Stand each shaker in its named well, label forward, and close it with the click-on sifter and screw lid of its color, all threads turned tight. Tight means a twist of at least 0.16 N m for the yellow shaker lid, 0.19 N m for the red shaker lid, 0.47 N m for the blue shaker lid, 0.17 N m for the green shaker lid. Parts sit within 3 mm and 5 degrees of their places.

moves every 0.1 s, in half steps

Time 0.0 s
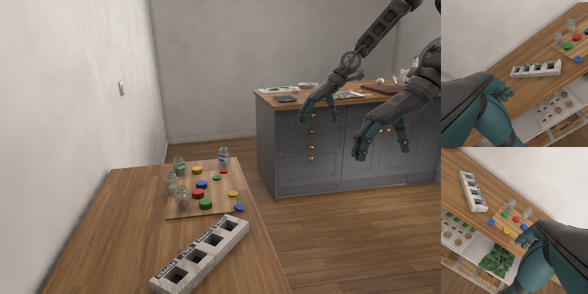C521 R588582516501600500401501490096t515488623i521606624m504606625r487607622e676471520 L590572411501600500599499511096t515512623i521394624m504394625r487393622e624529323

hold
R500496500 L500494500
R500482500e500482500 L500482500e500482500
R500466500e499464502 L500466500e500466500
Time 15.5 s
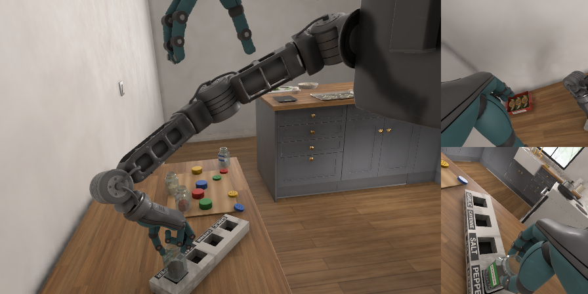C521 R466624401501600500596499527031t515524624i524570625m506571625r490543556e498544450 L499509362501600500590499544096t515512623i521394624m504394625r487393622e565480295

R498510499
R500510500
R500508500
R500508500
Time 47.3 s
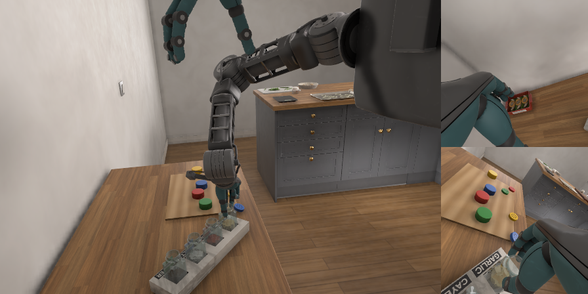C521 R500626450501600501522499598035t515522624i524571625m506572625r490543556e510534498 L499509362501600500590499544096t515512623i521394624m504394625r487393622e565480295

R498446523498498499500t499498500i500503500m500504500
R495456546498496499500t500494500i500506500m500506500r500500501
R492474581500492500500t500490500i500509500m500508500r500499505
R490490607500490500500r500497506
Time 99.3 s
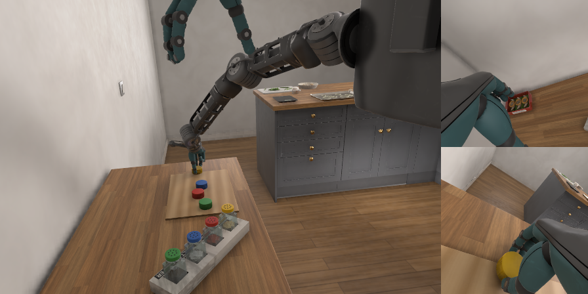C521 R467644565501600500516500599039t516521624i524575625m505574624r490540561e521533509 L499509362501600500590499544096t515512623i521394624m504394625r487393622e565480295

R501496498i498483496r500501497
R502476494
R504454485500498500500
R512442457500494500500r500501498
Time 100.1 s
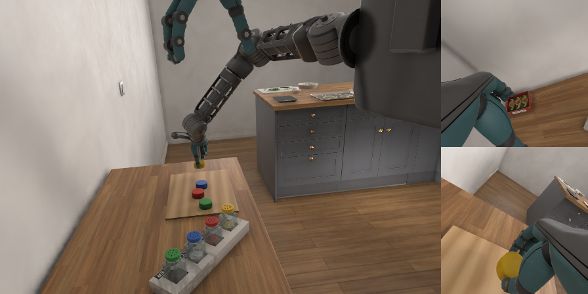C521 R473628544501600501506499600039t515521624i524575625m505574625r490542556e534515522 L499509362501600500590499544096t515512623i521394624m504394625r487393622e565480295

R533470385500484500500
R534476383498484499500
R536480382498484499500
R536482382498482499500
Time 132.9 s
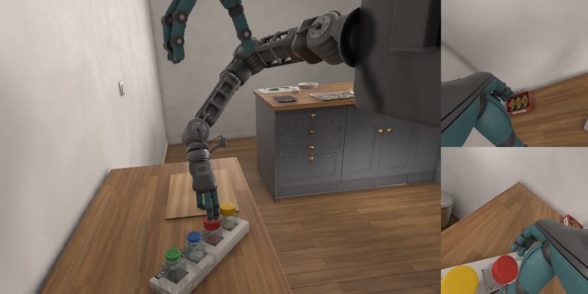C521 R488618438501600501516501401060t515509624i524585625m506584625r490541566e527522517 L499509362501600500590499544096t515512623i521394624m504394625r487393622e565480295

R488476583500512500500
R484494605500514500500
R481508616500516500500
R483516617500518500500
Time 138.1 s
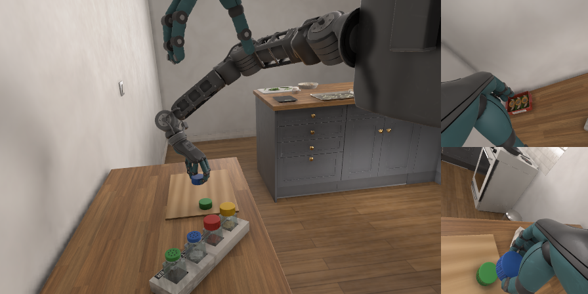C521 R475619488500600501584501445039t515521624i524575625m506574625r490542556e525522515 L499509362501600500590499544096t515512623i521394624m504394625r487393622e565480295

R502484424500428500500
R503488425501428498500
R502490424501428498500
R502490424501428498500
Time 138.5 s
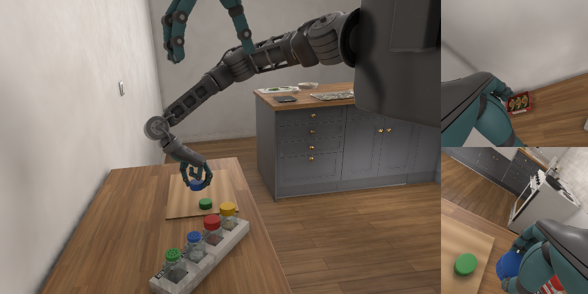C521 R476616472500600501600500497039t515521624i524575625m506574625r490542556e518526509 L499509362501600500590499544096t515512623i521394624m504394625r487393622e565480295

R503490422500428500500
R503492422498428499500
R503494422501428498500
R503496420501426498500
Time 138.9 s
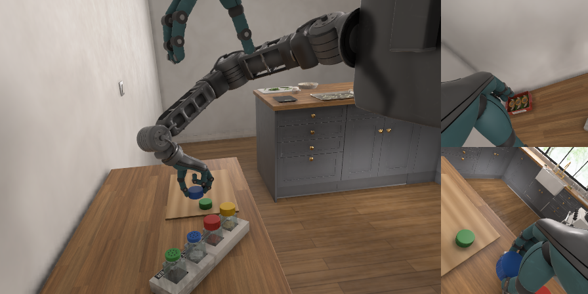C521 R476615455500600501587499550039t515521624i524575625m506574625r490542556e510531499 L499509362501600500590499544096t515512623i521394624m504394625r487393622e565480295

R502496414500426500500
R502498414500428500500
R503500410500428500500
R503504405500430500500e464502428
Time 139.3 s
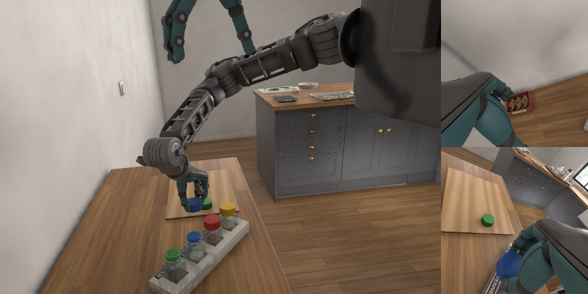C521 R477614436501600501548499588039t515521624i524575625m506574625r490542556e504535487 L499509362501600500590499544096t515512623i521394624m504394625r487393622e565480295

R503510405500434500500e463492423
R501516411500442500500e469492424
R503522435500458500500e479494442
R501524461500474500500e489498462
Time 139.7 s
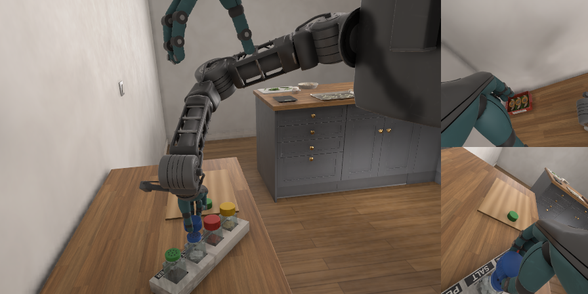C521 R477618419501600501511499599039t515521624i524575625m506574625r490542556e497534471 L499509362501600500590499544096t515512623i521394624m504394625r487393622e565480295

R499516484500486500500
hold
hold
hold
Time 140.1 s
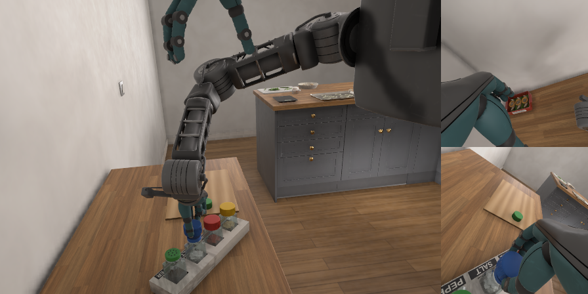C521 R477620418501600501507499600039t515521624i524575625m506574625r490542556e496534468 L499509362501600500590499544096t515512623i521394624m504394625r487393622e565480295

R502502501
R503506500
R502510497
R501510498t502533489r500501499
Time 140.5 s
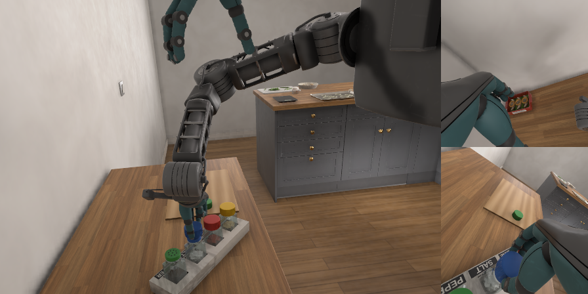C521 R478621417501600501508499600039t515521624i524575625m506574625r490542556e497535468 L499509362501600500590499544096t515512623i521394624m504394625r487393622e565480295

R500510500
R499510502
R500510500
R500512500
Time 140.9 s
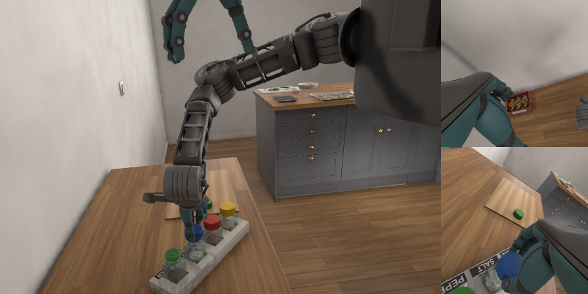C521 R478623418501600501508499600039t515521624i524575625m506574625r490543555e497535467 L499509362501600500590499544096t515512623i521394624m504394625r487393622e565480295

R500512500
R501510498
R500510500
R500510500
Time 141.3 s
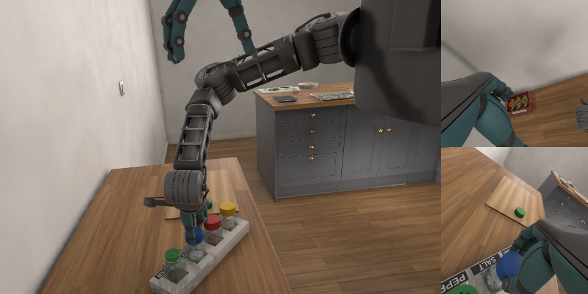C521 R478626418501600501508499600039t515521624i524575625m506574625r490543555e497537467 L499509362501600500590499544096t515512623i521394624m504394625r487393622e565480295

R500508500
hold
hold
hold
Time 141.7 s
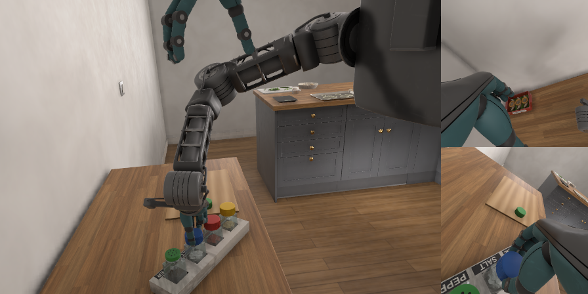C521 R477626418501600501508499600039t515521624i524574625m506574625r490543555e497537466 L499509362501600500590499544096t515512623i521394624m504394625r487393622e565480295

hold
R500502500499540502500
R499502502499582502500
R499504502498604499500
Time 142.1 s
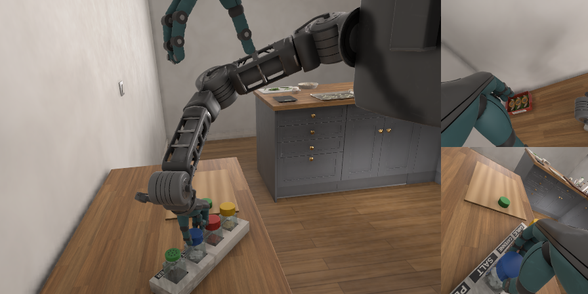C521 R477626418500600500545500589039t513521624i525574625m506574625r490543555e498539466 L499509362501600500590499544096t515512623i521394624m504394625r487393622e565480295

R499504502498614499500
R499502502500618500500
R499502502500618500500
R499504502500620500500t505533489i497481495
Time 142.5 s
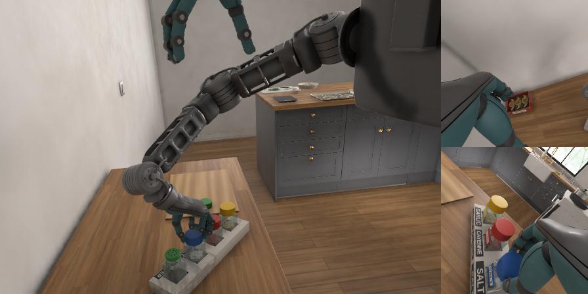C521 R477626418500600501597500524039t513521624i525574625m506574625r490543555e500543470 L499509362501600500590499544096t515512623i521394624m504394625r487393622e565480295

R498504503500620500500
R498504503498620499500e529492579
R498504503499620502500
R499504504499618502500
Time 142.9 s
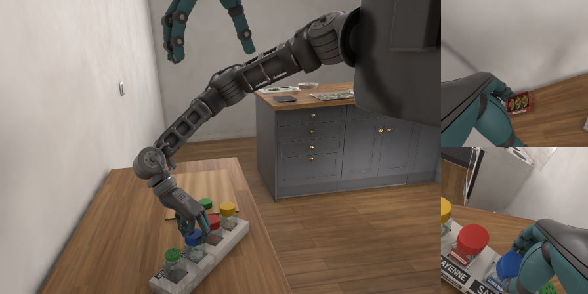C521 R477626418500600501580500440039t514521624i524574625m506574625r490543555e506542486 L499509362501600500590499544096t515512623i521394624m504394625r487393622e565480295

R499504504499618502500
R498504506499612502500
R498504506500604500500
R499502504500588500500
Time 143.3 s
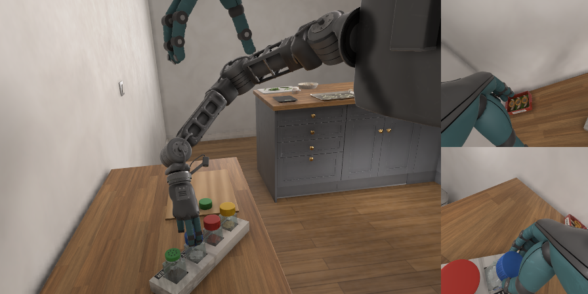C521 R477626418501600501513501401039t515521624i524575625m506574625r490543555e515536502 L499509362501600500590499544096t515512623i521394624m504394625r487393622e565480295

R499504504499570502500
R499504504499558502500
R499502504500550500500
R500502503500530500500
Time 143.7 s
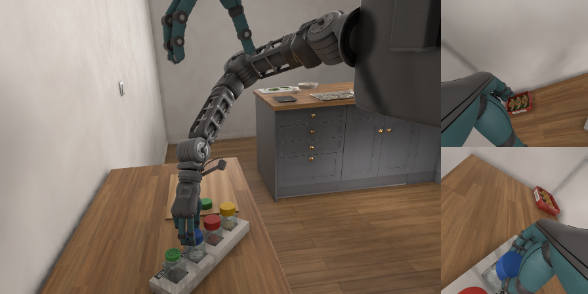C521 R477626418501600500473500404039t515521624i524574625m506574625r490543555e519532508 L499509362501600500590499544096t515512623i521394624m504394625r487393622e565480295

Rt503526493i498485497m500488497
R500502503502502501500t501509498i499495499m500496499
Rt500499500i500501500m500501500
Rt500497500i500503500m500503500
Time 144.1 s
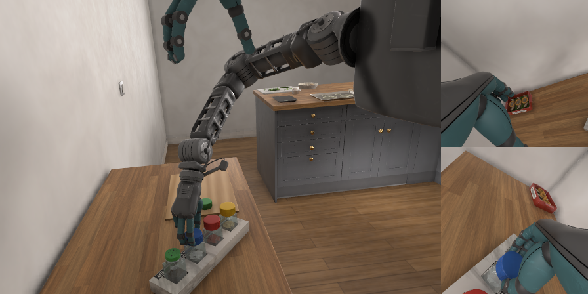C521 R477626418501600500471501404042t515519624i524576625m506576625r490543555e519532508 L499509362501600500590499544096t515512623i521394624m504394625r487393622e565480295

Rt500495500i500505500m500505500
Rt500491500i500508500m500507500r500498504
Rt500494500i499507500m500506500r500497506
Rt500497500i499502500m500501500r500498508
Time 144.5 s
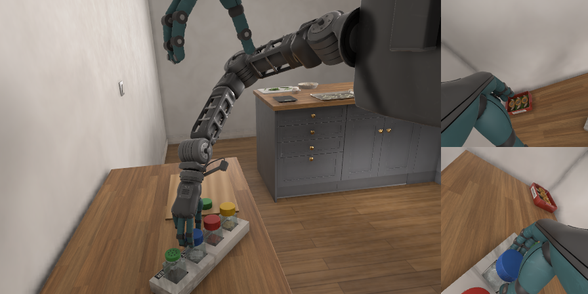C521 R477627419501600501471501404057t515512624i524584625m506583625r490541560e519532508 L499509362501600500590499544096t515512623i521394624m504394625r487393622e565480295

Ri500498500
Rt500501500i500497500r500500505
R500500500500496500500
R500496500500478500500i500499500
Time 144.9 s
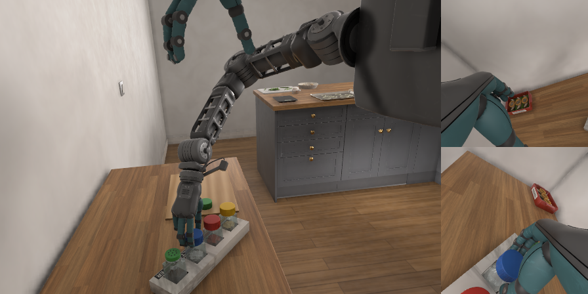C521 R477627419501600501474501403054t515513624i524582625m506581625r490541566e519532508 L499509362501600500590499544096t515512623i521394624m504394625r487393622e565480295

R500494500500458500500
R498492499500450500500
R500492497500440500500
R501494498500420500500
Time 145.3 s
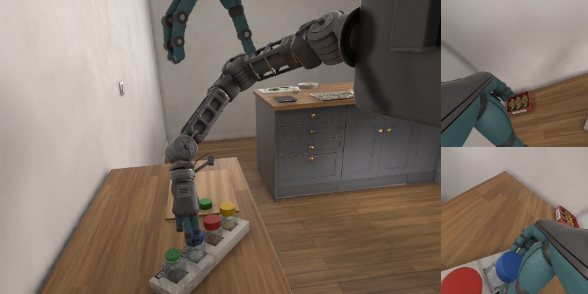C521 R477625419501600501516501401054t515513624i524581625m506581625r490541566e517534505 L499509362501600500590499544096t515512623i521394624m504394625r487393622e565480295

R498494499500404500500
R497496498500394500500
R498498499500386500500
R500500497500382500500
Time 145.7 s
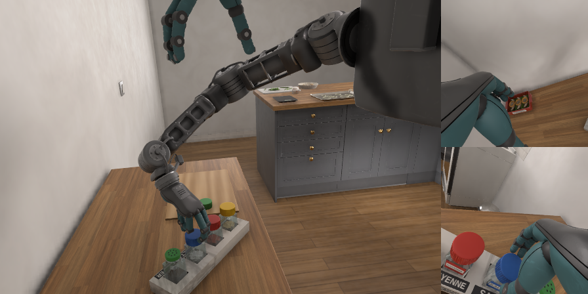C521 R477624418501600500582499443054t515513624i524581625m506581625r490541566e509540492 L499509362501600500590499544096t515512623i521394624m504394625r487393622e565480295

R498502499502382501500
R498502499502382501500
R498502499503382502500
R498500499503382502500
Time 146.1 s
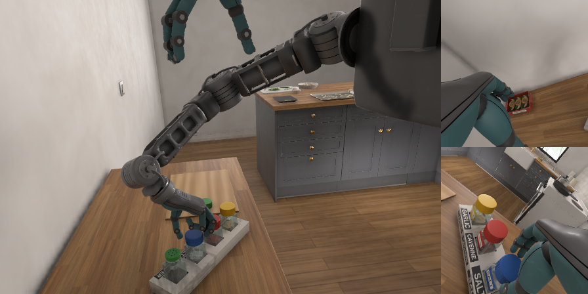C521 R477624418501600499596499527054t515513624i524581625m506581625r490541566e501542474 L499509362501600500590499544096t515512623i521394624m504394625r487393622e565480295

R498500499503380502500
R500504500502380501500
R500510500502382501500
R500512500500392503500
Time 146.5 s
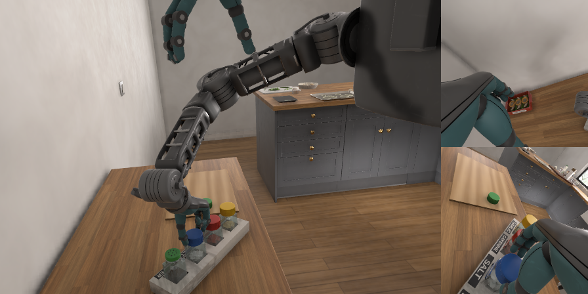C521 R477626418501600500541499591054t515513624i524581625m506581625r490541566e498540467 L499509362501600500590499544096t515512623i521394624m504394625r487393622e565480295

R500510500500408503500t500506500i500494500m500494500
R500506500502444501500t500512500i500488500m500488500
Ri500488500m500488500
R500500500500498500500t500506499i500498499m500498499r500500499
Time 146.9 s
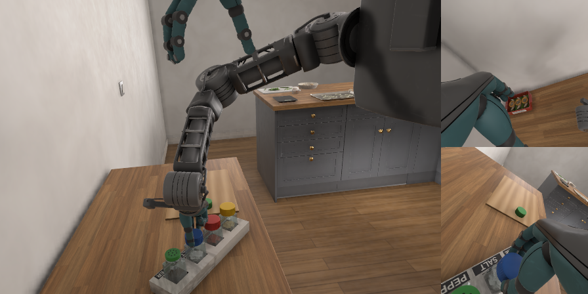C521 R477627418500600501508499600041t515518625i524573626m506574626r490541566e498538467 L499509362501600500590499544096t515512623i521394624m504394625r487393622e565480295

Rt501519496i499495499m500494497r500500497
Rt503532491i498489497m500488495
Rt503532490i498486497m500485495r500500497
R500500500t503533489i498482496m500481494r500500497
